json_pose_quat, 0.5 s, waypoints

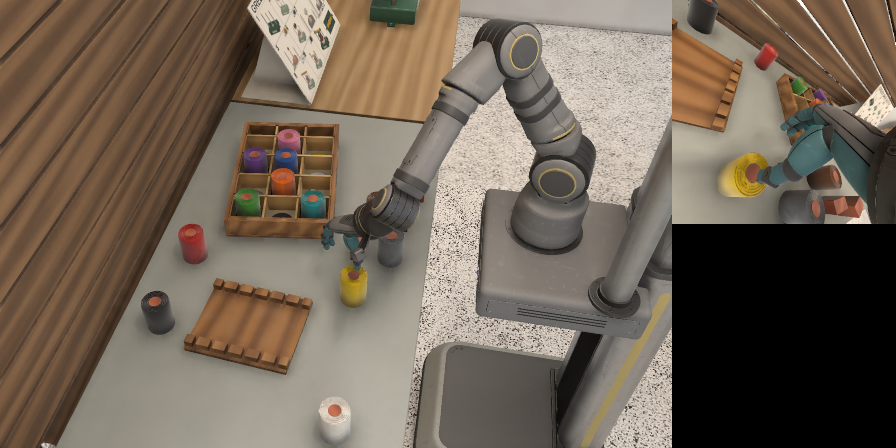R 437 151 908, 1 0 -100, 82 -57 1, 63, tips 13 1 104, 18 77 105, 3 77 106. Base. Camera 284 1014 1878, 13 -69 -71, -98 -19 0
{"arm": {"position": [0.437, 0.151, 0.908], "rotation": [0.003, 0.885, 0.466, 0.004], "gripper": 0.063, "thumb": [0.013, 0.001, 0.104], "index": [0.018, 0.077, 0.105], "middle": [0.003, 0.077, 0.106]}, "base": [0.000, 0.000, 0.000]}

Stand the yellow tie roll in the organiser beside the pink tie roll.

{"arm": {"position": [0.412, 0.166, 0.897], "rotation": [0.001, 0.885, 0.465, 0.001], "gripper": 0.064, "middle": [0.003, 0.078, 0.106]}}
